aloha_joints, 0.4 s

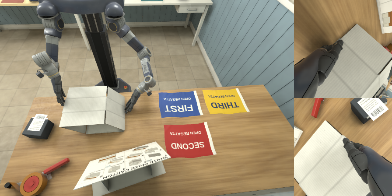R joints 12 50 -30 93 34 -107 114, 554 -49 1021, 18 79 -58, 39 -60 -70, 29, tips 55 104 74, 26 141 100, 4 154 101, -17 145 97, -40 122 85. L joints 66 45 -67 70 99 -72 77, 551 235 912, 23 -97 8, -37 -1 93, 28, tips 55 -104 74, 26 -141 101, 4 -152 102, -18 -144 99, -40 -124 84. Torso joints 575. Base. Camera 1060 351 1745, -54 6 -84, 6 100 3
[1.157, 0.781, -1.161, 1.213, 1.722, -1.256, 1.338, 0.29, 0.055, -0.104, 0.074, 0.026, -0.141, 0.101, 0.004, -0.152, 0.102, -0.018, -0.144, 0.099, -0.040, -0.124, 0.084, 0.207, 0.881, -0.521, 1.629, 0.600, -1.866, 1.996, 0.30, 0.055, 0.104, 0.074, 0.026, 0.141, 0.100, 0.004, 0.154, 0.101, -0.017, 0.145, 0.097, -0.040, 0.122, 0.085, 0.575, 0.000, 0.000, 0.000]

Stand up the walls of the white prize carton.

[1.148, 0.769, -1.155, 1.200, 1.742, -1.261, 1.324, 0.29, 0.055, -0.104, 0.074, 0.027, -0.143, 0.097, 0.004, -0.152, 0.104, -0.020, -0.144, 0.097, -0.040, -0.124, 0.084, 0.179, 0.892, -0.520, 1.615, 0.607, -1.860, 2.012, 0.26, 0.056, 0.104, 0.074, 0.026, 0.140, 0.100, 0.004, 0.151, 0.104, -0.018, 0.140, 0.103, -0.040, 0.122, 0.085, 0.575, 0.000, 0.000, 0.000]
